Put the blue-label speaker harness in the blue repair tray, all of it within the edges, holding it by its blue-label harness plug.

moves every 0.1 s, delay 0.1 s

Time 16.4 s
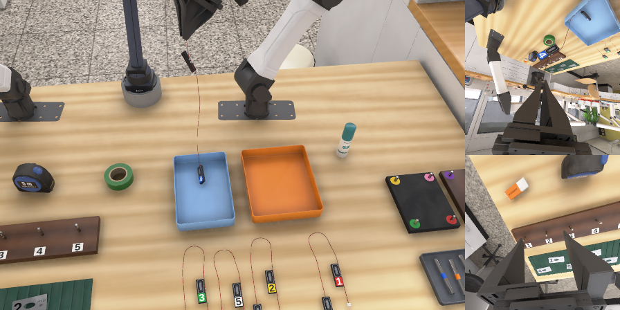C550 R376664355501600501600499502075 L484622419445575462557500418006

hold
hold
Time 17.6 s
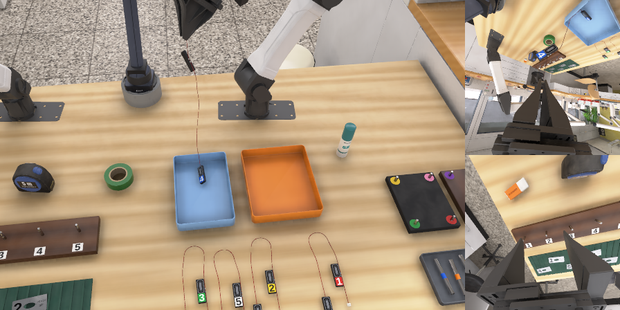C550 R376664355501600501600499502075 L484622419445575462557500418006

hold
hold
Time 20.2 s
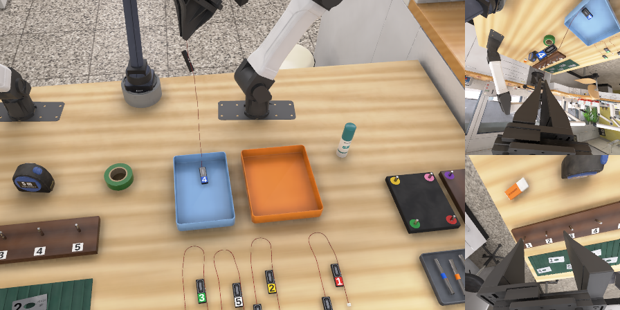C550 R376664355501600501600499502075 L484622419445575462557500418006

L504502487501491499500
L505498470500483500500
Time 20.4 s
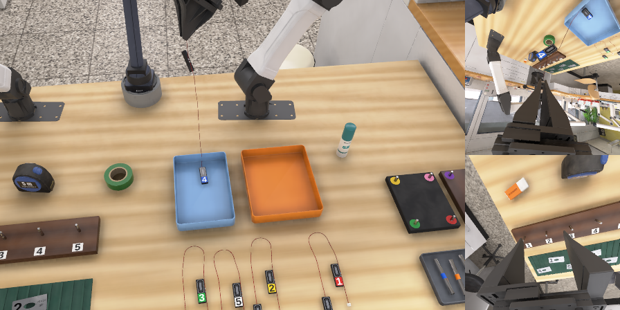C550 R376664355501600501600499502075 L483622419446575462557500418006

L510495445500473501500
L514492424498466502500
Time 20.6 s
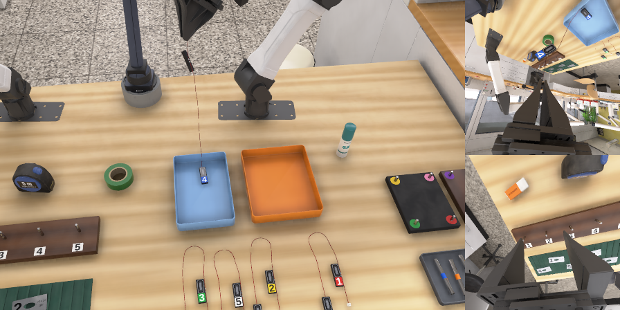C550 R376664355501600501600499502075 L485623416449576459563500422006

L514489410497466503500
L514488403495468504500
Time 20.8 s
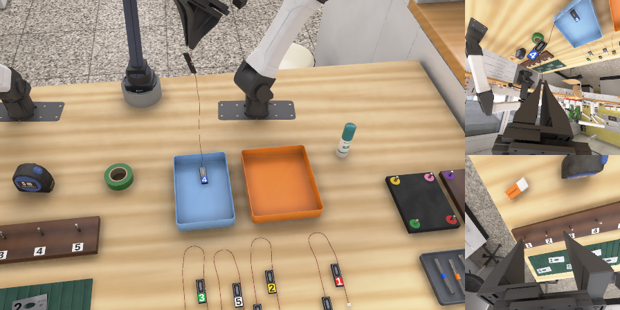C550 R376664355501600501600499502075 L488623407459577452576500435006

L514488400495472504500
L514490399495476503500
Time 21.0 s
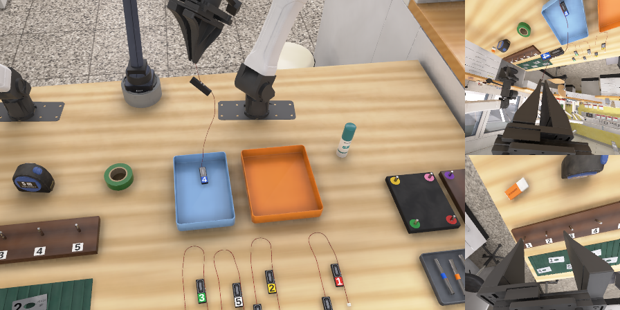C550 R376664355501600501600499502075 L491623395468577445586500450006

L513490402495481503500
L511492409495486502500
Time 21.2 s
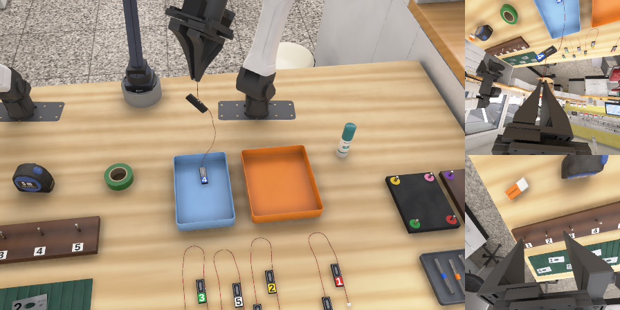C550 R376664355501600501600499502075 L493623382476578442592500461006

L505506432499492501500
L498526456505498498500
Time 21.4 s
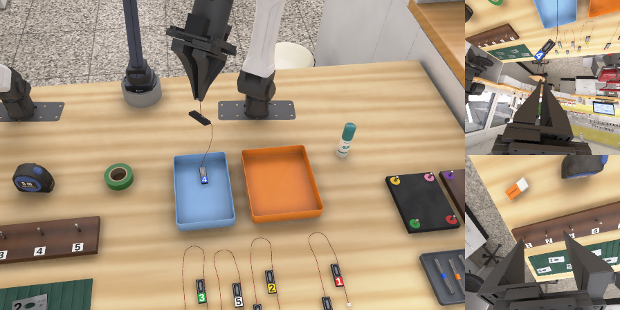C550 R376664355501600501600499502075 L495623371480577440595500469006

L493553479514503496500
L489577494522505493500
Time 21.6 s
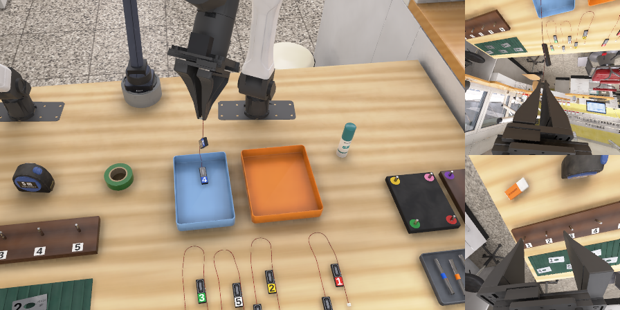C550 R376664355501600501600499502075 L495625364482579441596500471006

L487601502530506490500
L486618507535507488500
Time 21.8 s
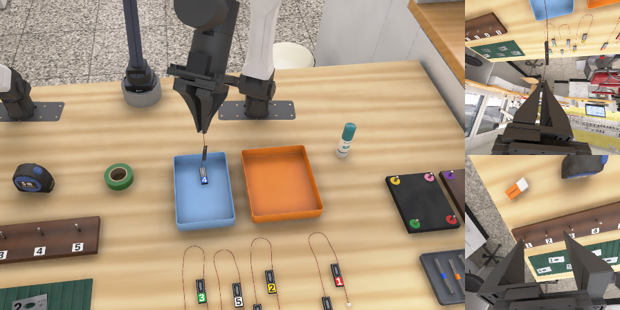C550 R376664355501600501600499502075 L494633364483583447595500469006

L480619511535509488500
L476610516532510489500
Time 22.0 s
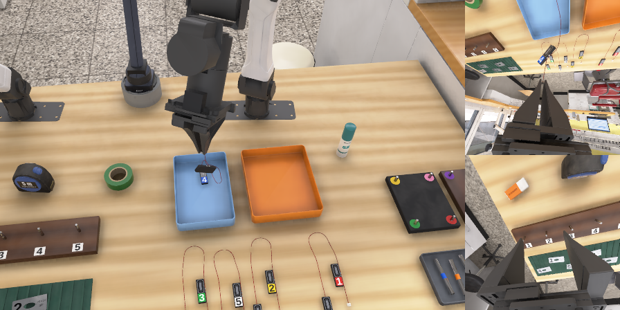C550 R376664355501600501600499502075 L493649364488592463595499468006

L476591524526511491500
L478574531520512492500
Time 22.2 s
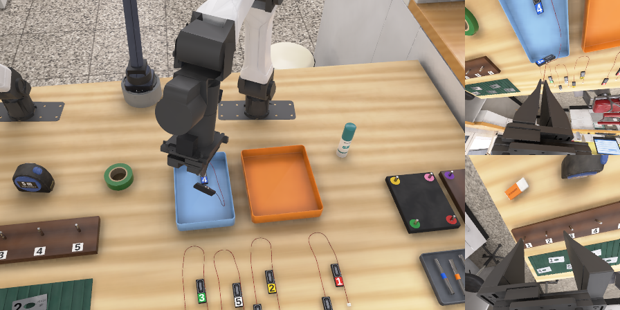C550 R376664355501600501600499502075 L491664367493598479593499464006

L482559539516512494500
L486550544513512495500
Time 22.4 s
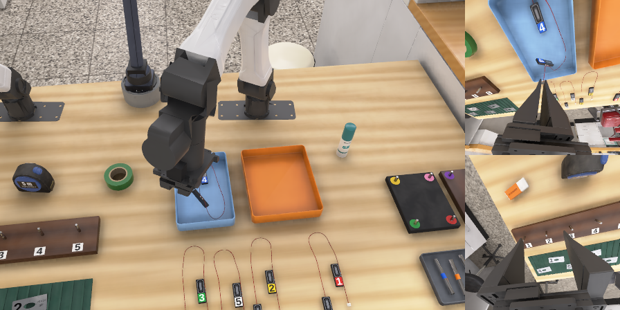C550 R376664355501600501600499502075 L488674371496599489591499459006

L490545541511511496500
L493541533509509497500
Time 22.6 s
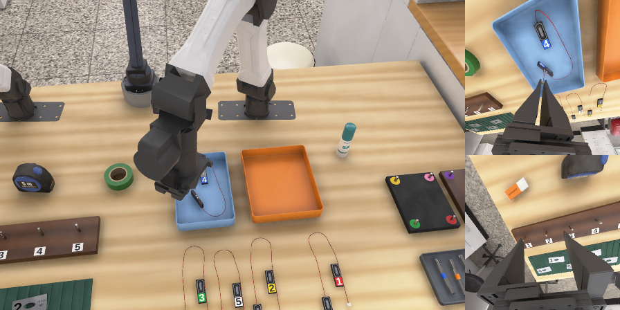C550 R376664355501600501600499502075 L486680377499600495589499454006

L495533521
L495525510
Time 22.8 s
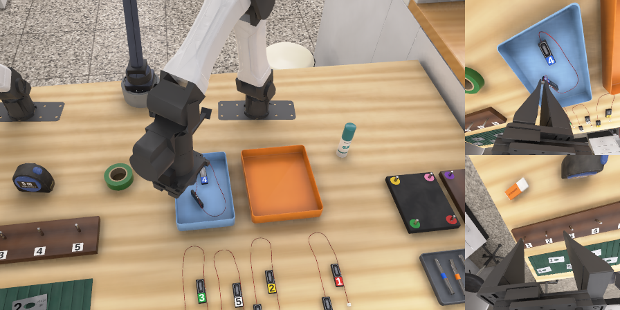C550 R376664355501600501600499502075 L486685382501600500587499451006

L495517503
L495511500500502501500
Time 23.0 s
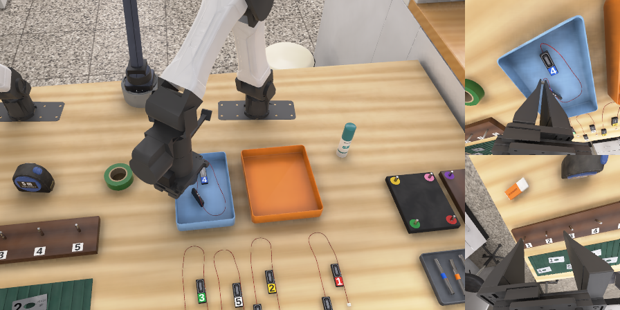C550 R376664355501600501600499502075 L486688384502600502587500450006

L496509501
hold
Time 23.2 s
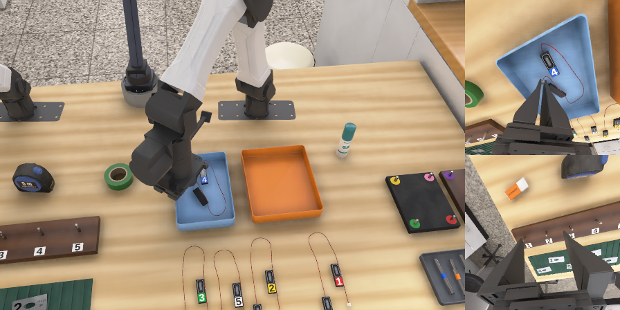C550 R376664355501600501600499502075 L485688383501600501586500450006

hold
L498507504502502500512
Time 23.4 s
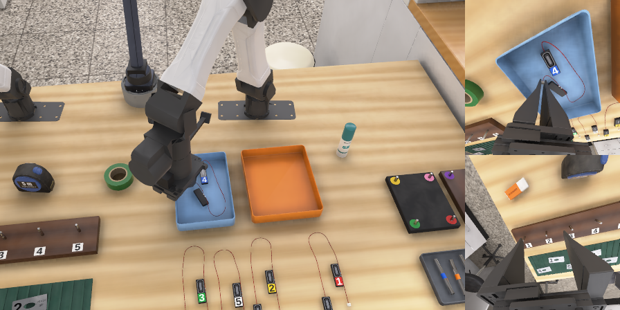C550 R376664355501600501600499502075 L485688383501600500586500450006

L499504504
L500495502501501501500
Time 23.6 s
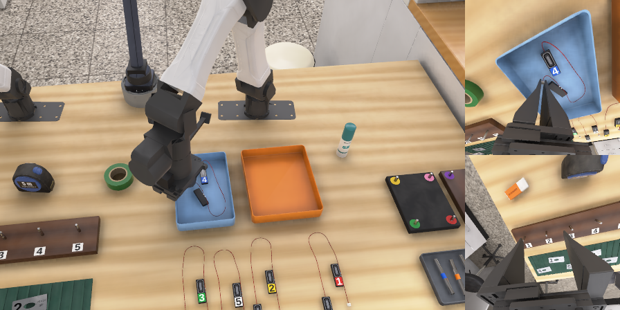C550 R376664355501600501600499502075 L485688383501600500586500450017

L502482500499500502500
L501464500494500505500
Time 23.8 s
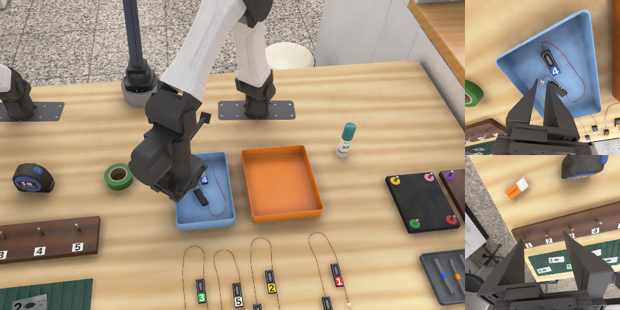C550 R376664355501600501600499502075 L485688383501600500586500450018

L501443500488500508500
L498425498481500512500
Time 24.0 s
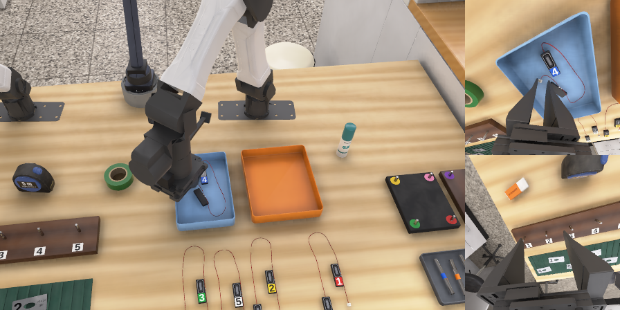C550 R376664355501600501600499502075 L486687383501600501587500450018

L497416497478500514500
L498425498480500512500
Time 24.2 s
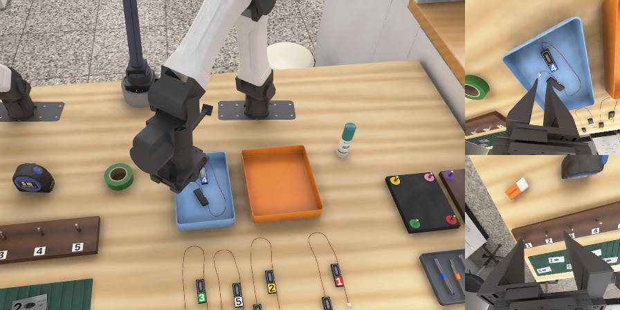C550 R376664355501600501600499502075 L486678383495600492587500450018

L500442501485500509500
L501464504
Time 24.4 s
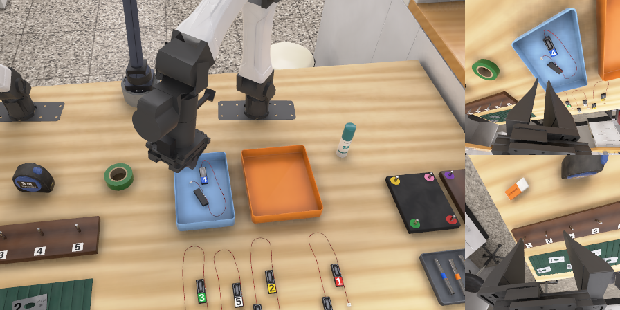C550 R376664355501600501600499502075 L485667381488597480587500450018

hold
hold
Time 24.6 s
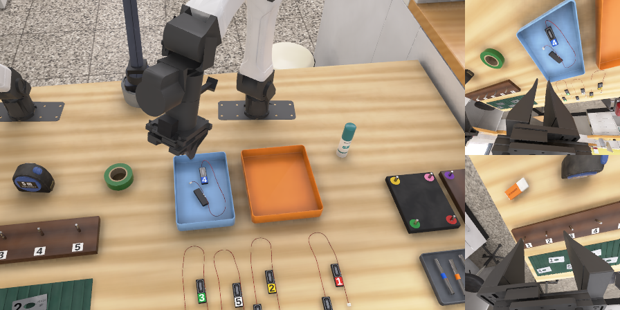C550 R376664355501600501600499502075 L485662382486596476587500450018

hold
hold
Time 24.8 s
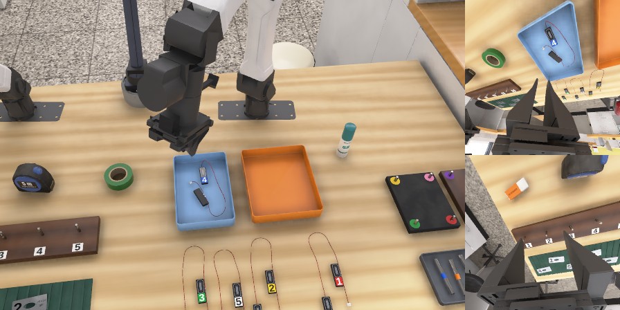C550 R376664355501600501600499502075 L485662382486596477587500450018

hold
hold
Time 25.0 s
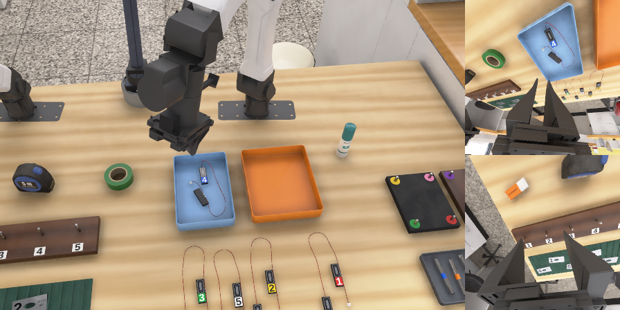C550 R376664355501600501600499502075 L486662383486596477587500450018

hold
hold
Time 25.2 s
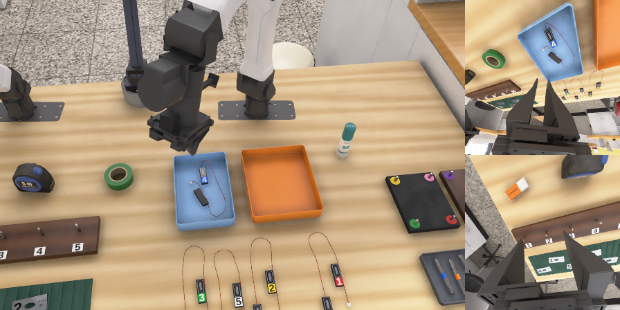C550 R376664355501600501600499502075 L486662383487596477587500450018

hold
hold
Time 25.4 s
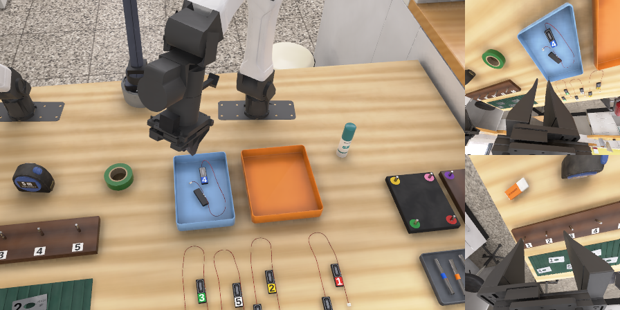C550 R376664355501600501600499502075 L486662383487596477587500450018

hold
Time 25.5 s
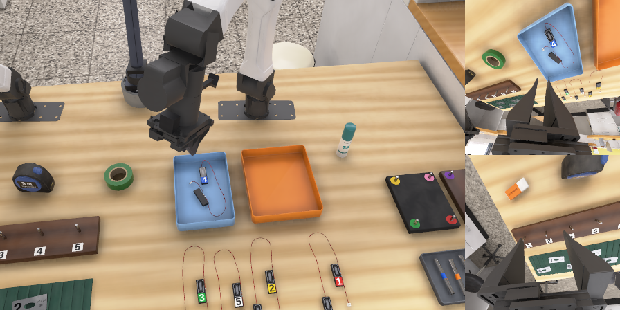C550 R376664355501600501600499502075 L486662383487596477587500450018

hold
hold
hold
hold
hold
hold
hold
hold
hold
L499492500
done
